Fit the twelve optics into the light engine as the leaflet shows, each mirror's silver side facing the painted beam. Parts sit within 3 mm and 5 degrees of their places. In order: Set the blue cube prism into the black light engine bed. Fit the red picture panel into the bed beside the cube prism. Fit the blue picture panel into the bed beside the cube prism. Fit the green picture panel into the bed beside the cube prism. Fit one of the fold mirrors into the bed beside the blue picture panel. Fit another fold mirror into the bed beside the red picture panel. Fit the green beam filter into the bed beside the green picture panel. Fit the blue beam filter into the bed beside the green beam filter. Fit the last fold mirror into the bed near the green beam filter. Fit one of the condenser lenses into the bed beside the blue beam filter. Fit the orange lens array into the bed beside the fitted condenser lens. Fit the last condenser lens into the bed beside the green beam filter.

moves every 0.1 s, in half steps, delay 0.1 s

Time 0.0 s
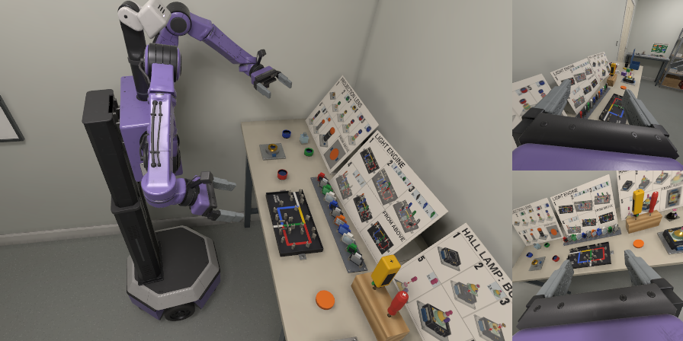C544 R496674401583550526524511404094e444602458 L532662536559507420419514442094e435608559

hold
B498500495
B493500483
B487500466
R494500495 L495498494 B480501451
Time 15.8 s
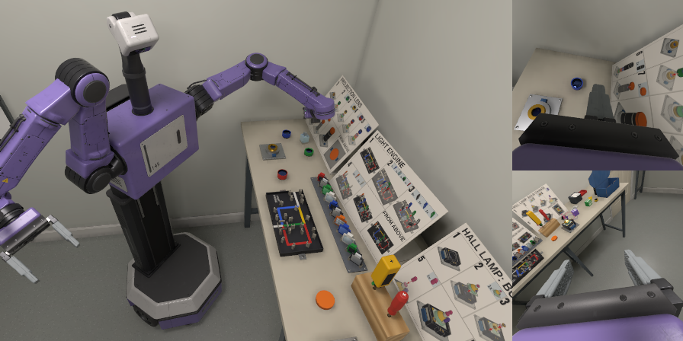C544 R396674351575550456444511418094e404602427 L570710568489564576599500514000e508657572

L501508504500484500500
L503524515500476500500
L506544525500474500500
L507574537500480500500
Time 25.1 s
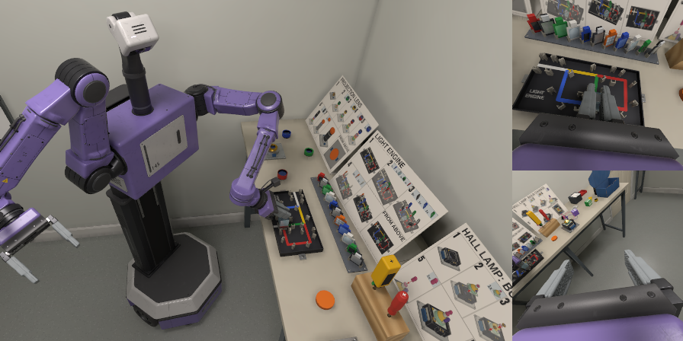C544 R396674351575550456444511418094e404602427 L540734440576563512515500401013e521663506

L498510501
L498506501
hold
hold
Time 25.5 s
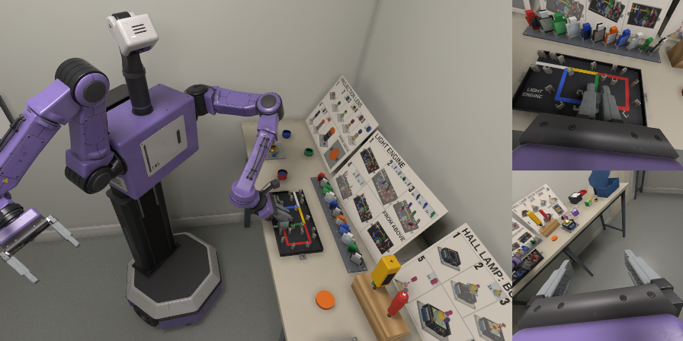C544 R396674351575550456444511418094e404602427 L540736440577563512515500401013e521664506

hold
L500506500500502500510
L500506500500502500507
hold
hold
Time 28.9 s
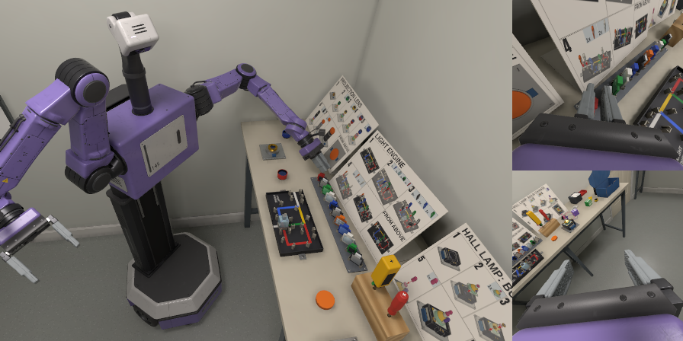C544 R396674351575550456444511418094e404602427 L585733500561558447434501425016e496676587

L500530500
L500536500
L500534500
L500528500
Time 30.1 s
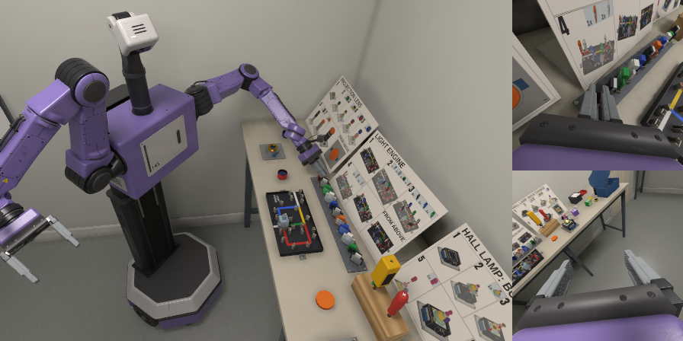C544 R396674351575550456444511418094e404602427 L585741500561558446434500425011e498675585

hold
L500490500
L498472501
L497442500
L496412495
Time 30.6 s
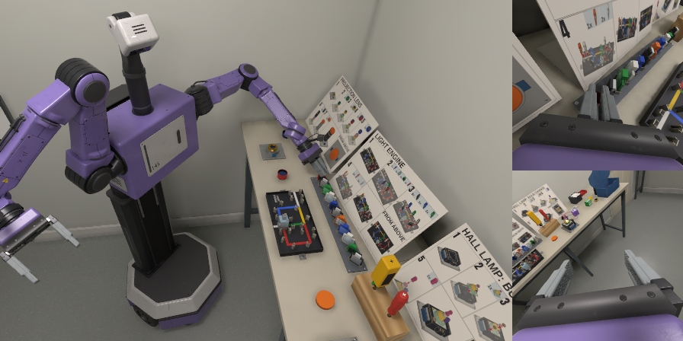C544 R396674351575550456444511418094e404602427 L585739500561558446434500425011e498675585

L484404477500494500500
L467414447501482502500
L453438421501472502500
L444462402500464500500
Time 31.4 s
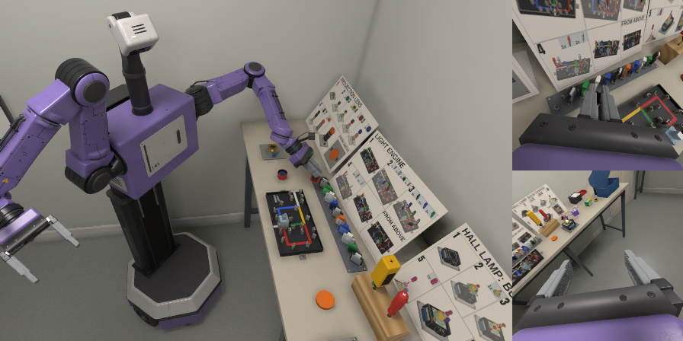C544 R396674351575550456444511418094e404602428 L572721478573559465456500410011e505669578

L431498387500458500500
L432500389500458500500
L429500388500458500500
L428500390500458500500
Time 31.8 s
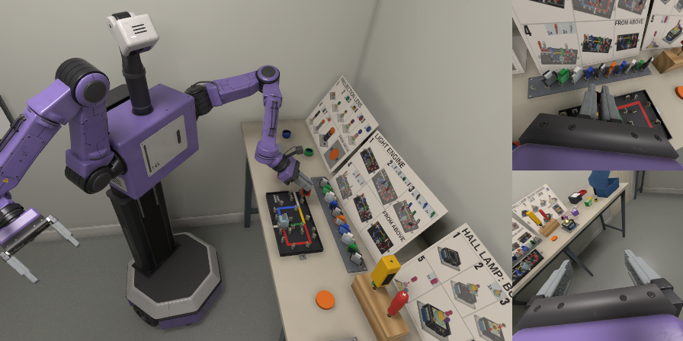C544 R396674351574550456444511418094e404602428 L561721460579558482478500402011e520661553

L426500388500458500500
L426502388500460500500
L429516396500462500500
L440540410500468500500
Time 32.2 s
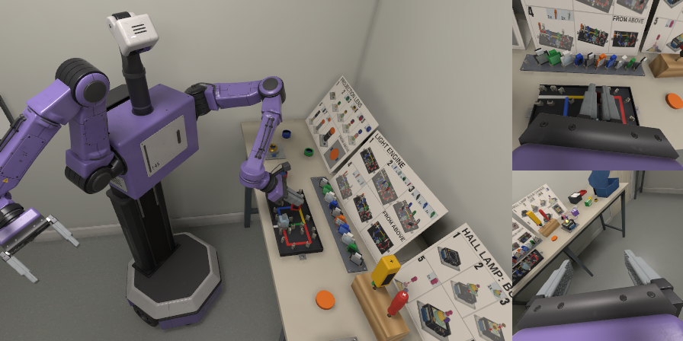C544 R396674351574550456444511418094e404602428 L549721443581558501502500400011e523656521

L456558436500478500500
L474562464500488500500
L489550485
L498530497
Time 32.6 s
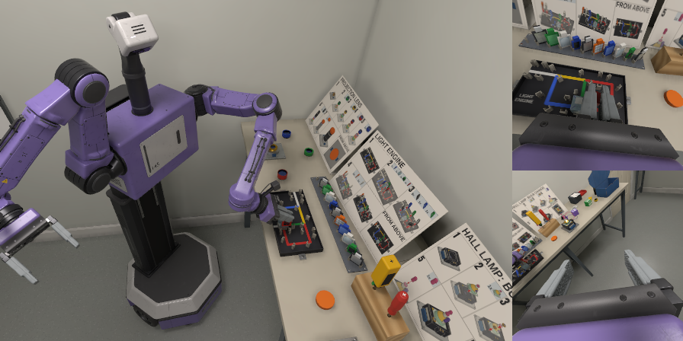C544 R396674351575550456444511418094e404602428 L542730432581558512515500401011e518660500

hold
hold
hold
hold
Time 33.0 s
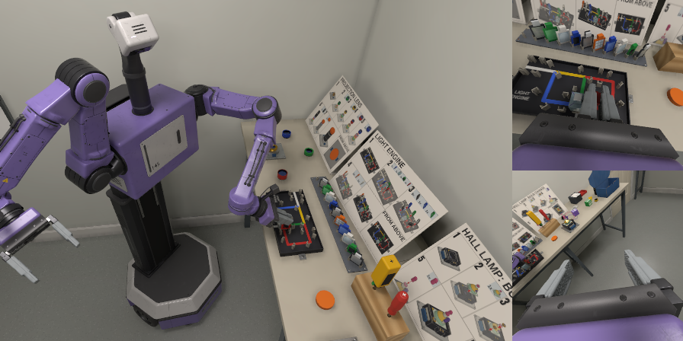C544 R396674351575550456444511418094e404602427 L542732432581558512515500401011e518663498

L500504500
L500510500
L500518500
L500522500
L500526500
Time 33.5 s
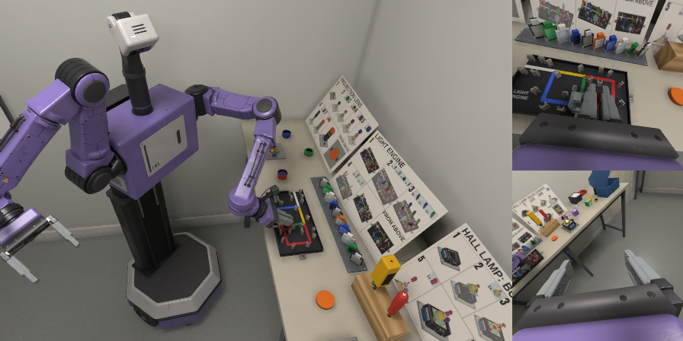C544 R396674351575550456444511418094e404602427 L542734432581558512515500401011e518664498

L500528500
L500526500
L500520500
L500514500
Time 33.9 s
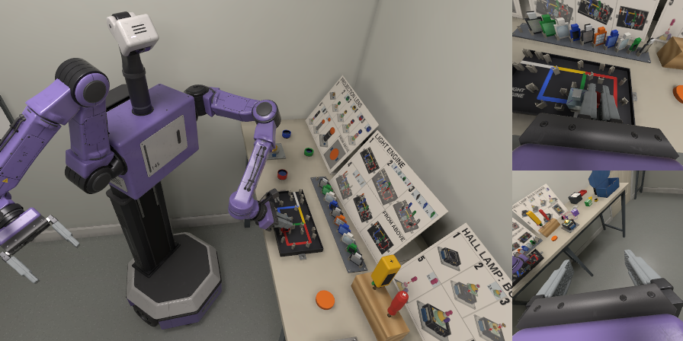C544 R396674351575550456444511418094e404602427 L542738432581558512515500401011e518667497

L500510500
hold
hold
hold
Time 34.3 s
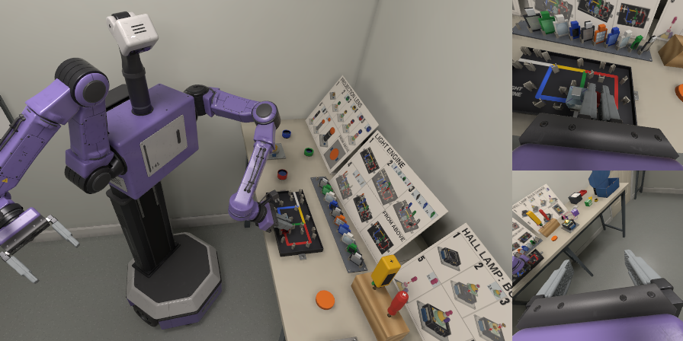C544 R396674351575550456444511418094e404602427 L542739432581558512515500401011e518668497

L499504498500500500510
L500500497500500500506
L500482500
L502456503
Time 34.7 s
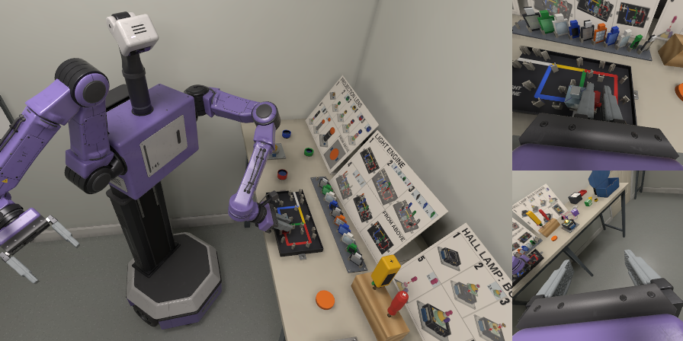C544 R396674351575550456444511418094e404602427 L542740432581558512515500401017e518668496

L514430509498506501500
L530420521500516503500
L555434532499528506500
L574458545500538507500
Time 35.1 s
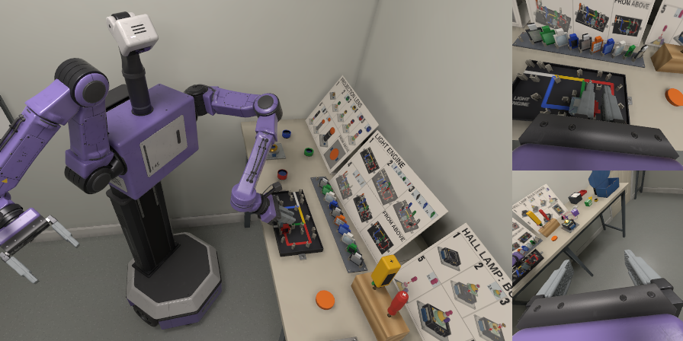C544 R396674351575550456444511418094e404602427 L545729433581559508510500400017e519662501

L589480554500544507500
L593492556500548507500
L594496558500548507500
L593498556501548509500
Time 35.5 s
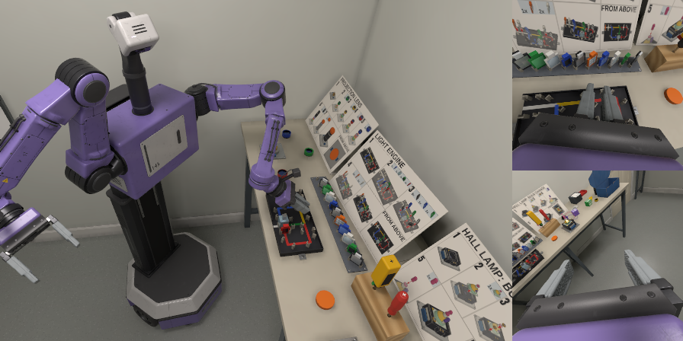C544 R396674351575550456444511418094e404602427 L559726441577562489485500401017e524661523

L593500556501548509500
L593500556501548509500
L593500556503548508500
L593502556502548506500
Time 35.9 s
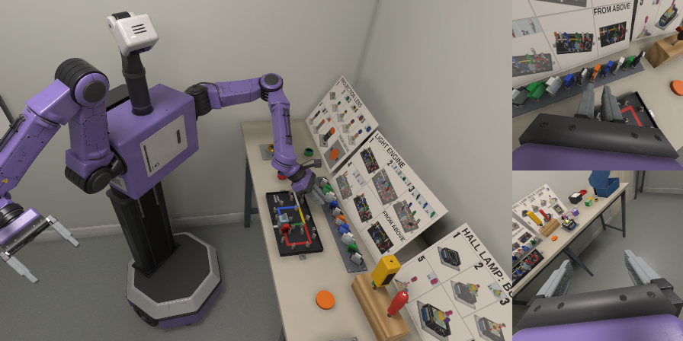C544 R396674351575550456444511418094e404602427 L574726450568567470460500409017e523664544

L587512553502548506500
L581526547502542506500
L559538534502530503500
L534542520500518500500
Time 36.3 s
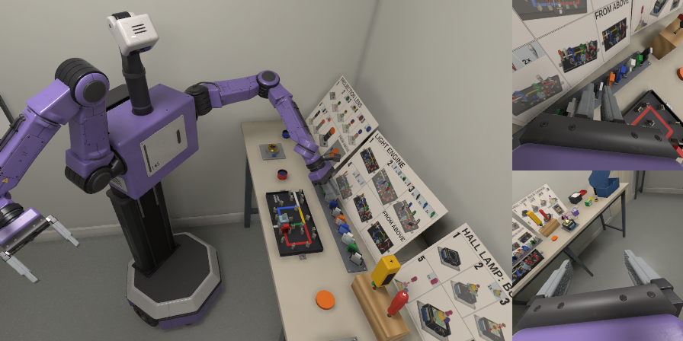C544 R396674351575550456444511418094e404602427 L588728459556570456438500422017e520667554

L513534508
L504518502
hold
hold
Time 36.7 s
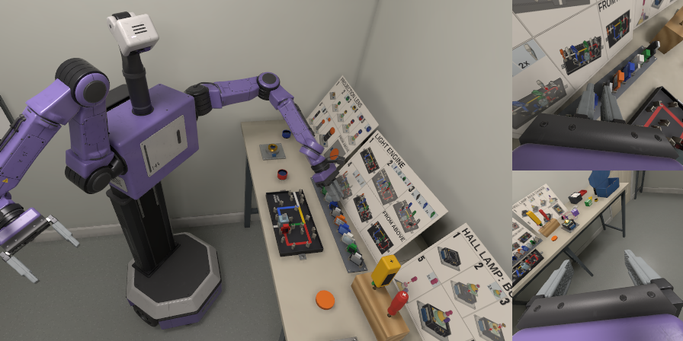C544 R396674351575550456444511418094e404602427 L591733460554570453434500425017e520669555

hold
L500506500
L502510499
L502520499
L502526499
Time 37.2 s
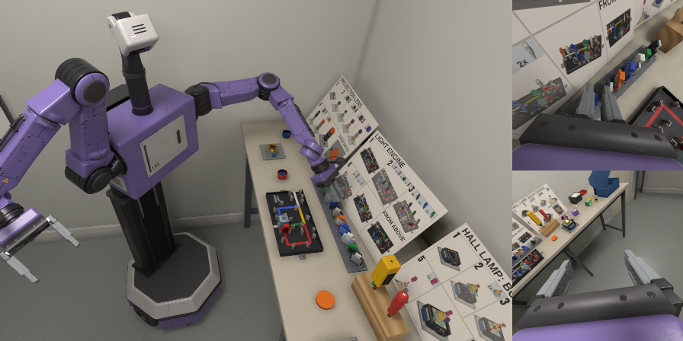C544 R396674351575550456444511418094e404602427 L591735460554570453434500425017e520669554

L500530500
L500530500
L500524500
L500514500
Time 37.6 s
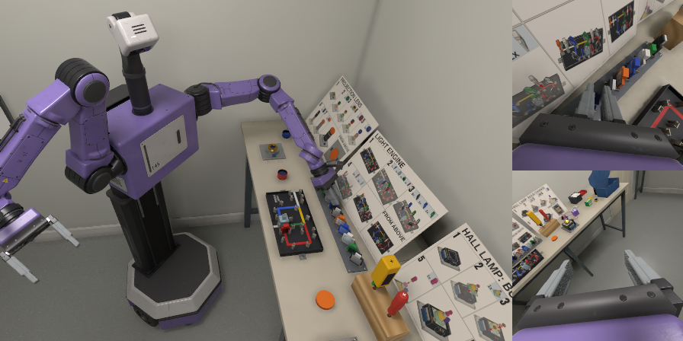C544 R396674351575550456444511418094e404602427 L591739460554570453434500425017e521671553

L498508501
hold
hold
hold
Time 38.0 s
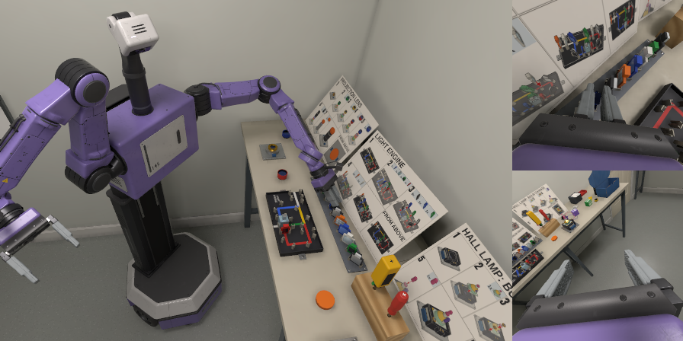C544 R396674351575550456444511418094e404602427 L591741460554570453434500425017e521672553

L500500500501500502483
hold
hold
hold
L500496500
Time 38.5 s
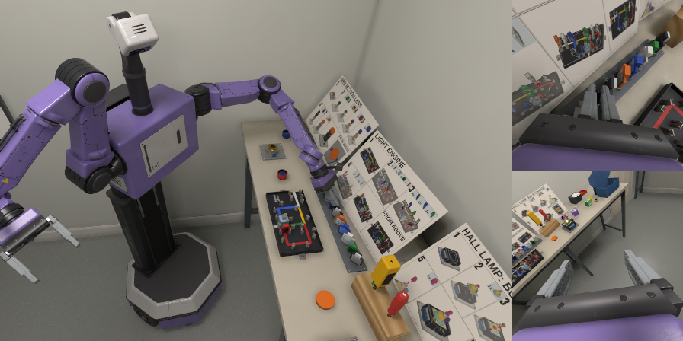C544 R396674351575550456444511418094e404602427 L591741460553570453434500425011e521671553

L500482500
L499460498e495490511
L497430500499498498500e491480519
L490408497500496500500e491476519
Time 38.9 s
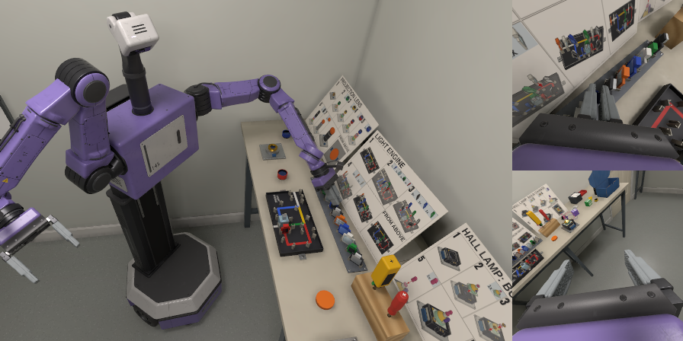C544 R396674351575550456444511418094e404602427 L591739460553570453434500425011e521671553

L467408492500486500500e490466517
L441422486500474500500e495468506
L420448479500462500500e499472496
L412470477500456500500
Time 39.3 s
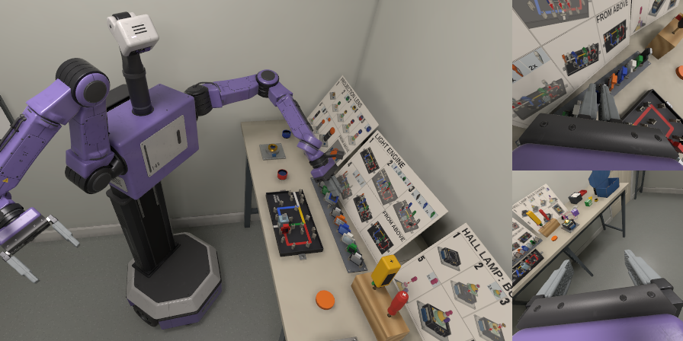C544 R396674351575550456444511418094e404602428 L587725459556570456439500421011e519666556

L406486476500452500500
L405496478502452499500
L405500478500452497500
L403502479500452497500
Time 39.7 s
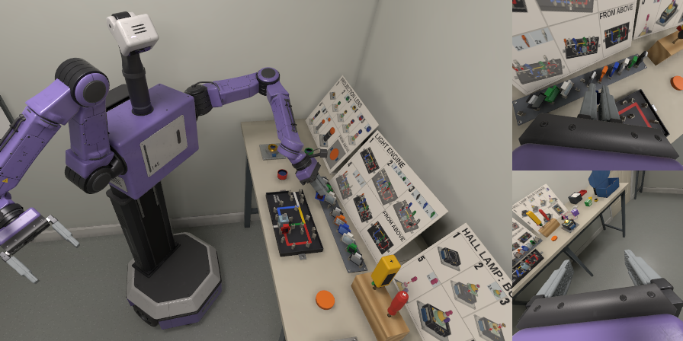C544 R396674351575550456444511418094e404602427 L573721456565570472460500408011e521662552

L402500477500452500500
L402500477500452500500
L402504477500452500500
L402512477500454500500
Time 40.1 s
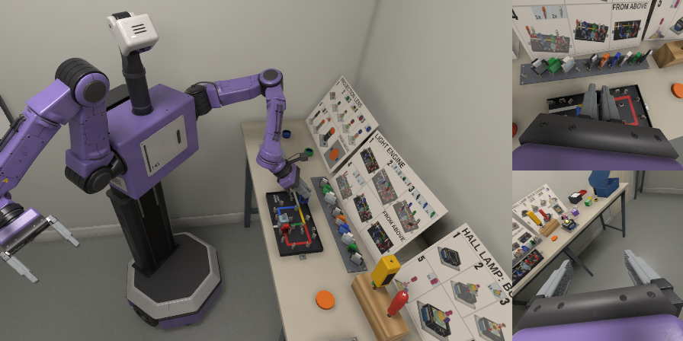C544 R396674351575550456444511418094e404602427 L557721453571570490485500401011e523657539

L412532480500458500500
L427552484500466500500
L453562490500476500500
L476558495
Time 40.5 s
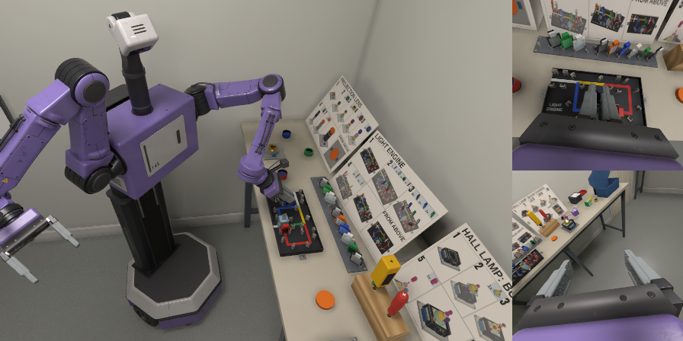C544 R396674351575550456444511418094e404602428 L542725450572570507509500400011e523655522

L492538499
hold
hold
L498502501
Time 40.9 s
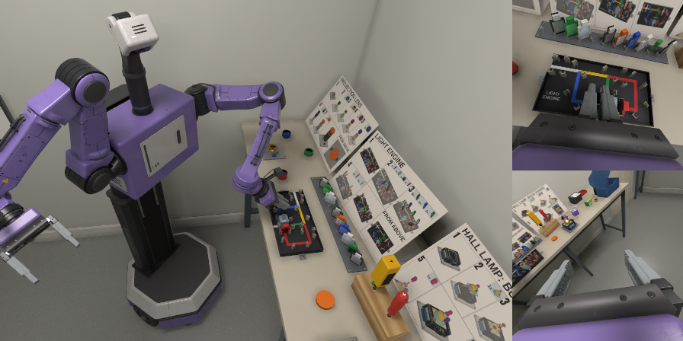C544 R396674351575550456444511418094e404602427 L540732449571570510515499401011e523659516

hold
hold
L500506500
L500510500
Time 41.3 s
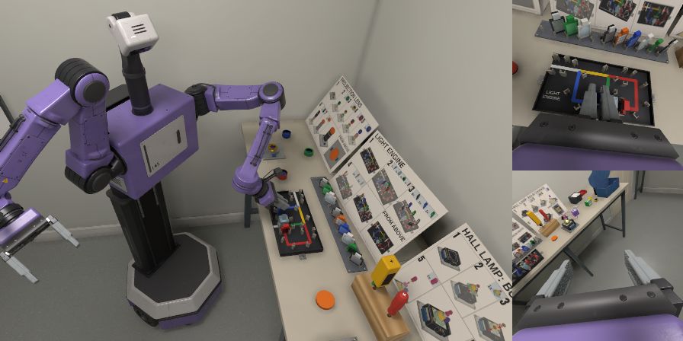C544 R396674351575550456444511418094e404602427 L539732449571570510515499401011e523659516

L500518500
L500522500
L500526500
L500528500
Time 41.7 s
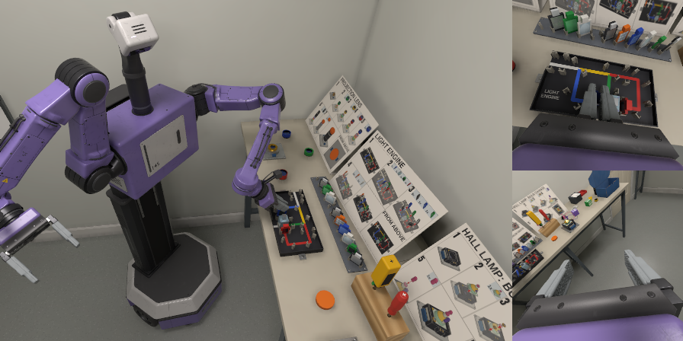C544 R396674351575550456444511418094e404602427 L539735449571570510515500401011e523660516

L500526500
L500520500
L500514500
hold
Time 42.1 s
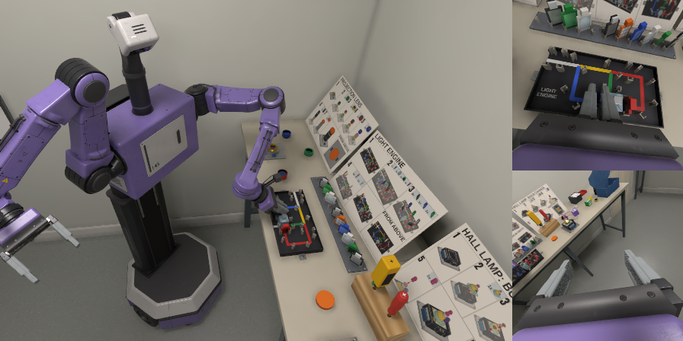C544 R396674351575550456444511418094e404602427 L539739449571570510515500401011e523663515

hold
hold
hold
L500504503501500502510
L500500503501500502506
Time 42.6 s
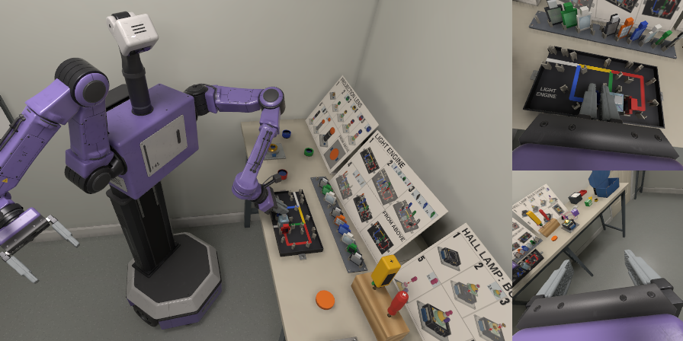C544 R396674351575550456444511418094e404602427 L539740449571570510515500401016e523663515

L501480502
L503454498
L516430491500506500500
L534418478500516500500
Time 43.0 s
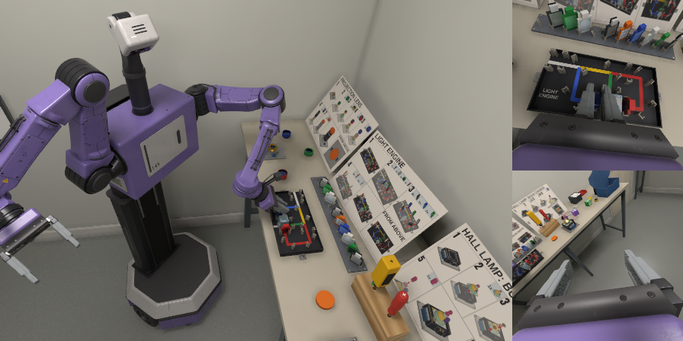C544 R396674351575550456444511418094e404602427 L540736449571570511515500401017e523662515

L565434460500528500500
L592458443500538500500
L611482432500544500500
L618494427499548498500
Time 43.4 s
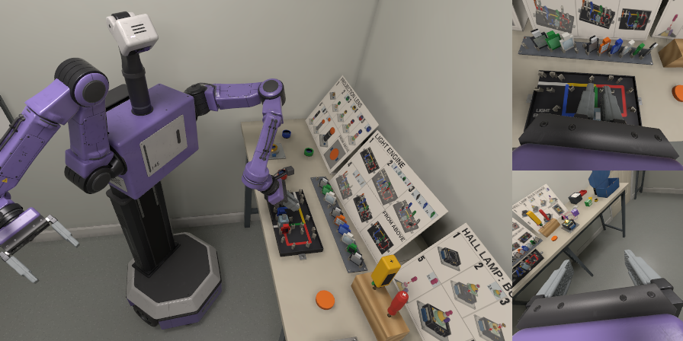C544 R396674351575550456444511418094e404602427 L550726442571570500499500400017e523658520

L618498427499550498500
L618500427499550498500
L619498429499552498500
L620500428497552500500
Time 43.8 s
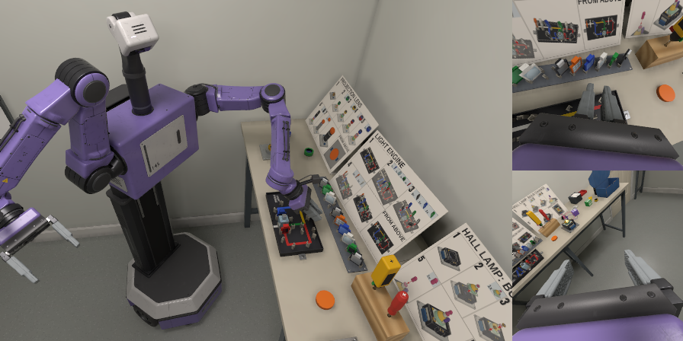C544 R396674351575550456444511418094e404602427 L569725430569570481473501404017e524663521

L619500426497552500500
L618502427497550500500
L610512430497546500500
L596526438497542500500
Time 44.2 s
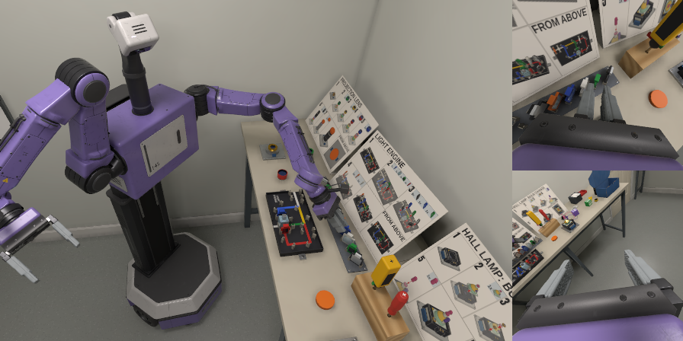C544 R396674351575550456444511418094e404602427 L588726418560571463447501415017e524669516

L567542456499530498500
L540548476
L517538490498508497500
hold
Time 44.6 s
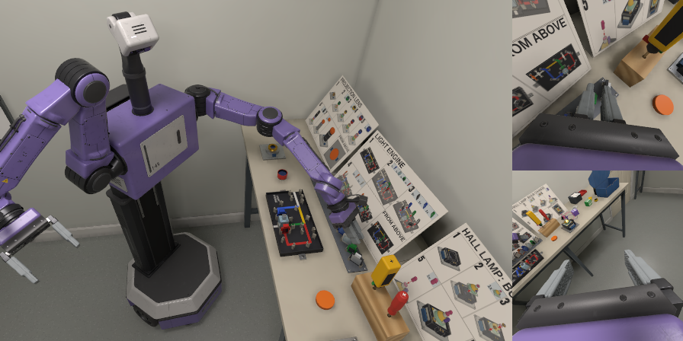C544 R396674351575550456444511418094e404602427 L598732411554571454434501424017e521678505

hold
hold
hold
L500502500
L503502500
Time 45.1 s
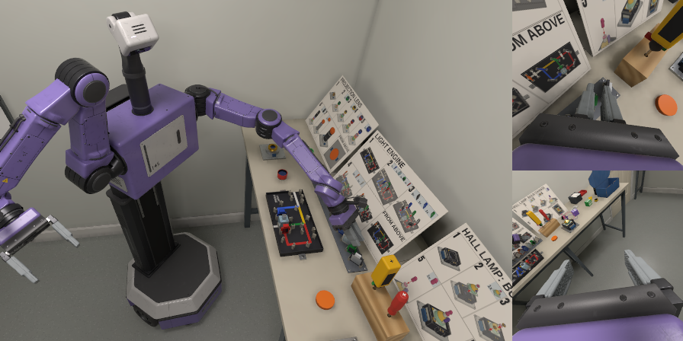C544 R396674351575550456444511418094e404602427 L599733411554570453434500425017e521680504

L503506500
L500510500
L500518500
L500526500
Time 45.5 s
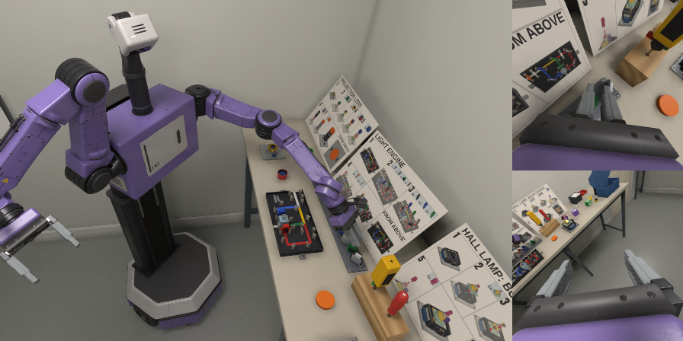C544 R396674351575550456444511418094e404602427 L599734411554570453434500425017e520680503

L500530500
L500528500
L500522500
L500514500
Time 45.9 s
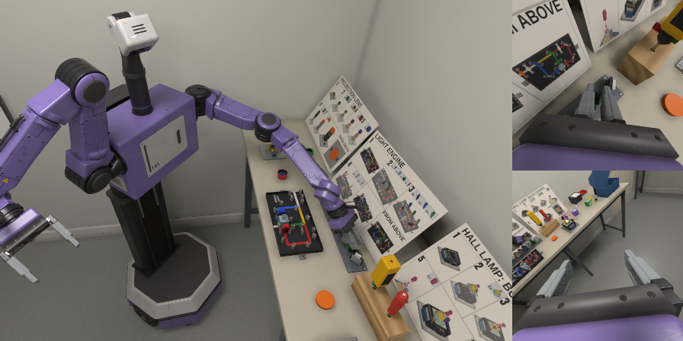C544 R396674351575550456444511418094e404602427 L599739411554570453434500425017e520682502

L500508500
hold
hold
hold
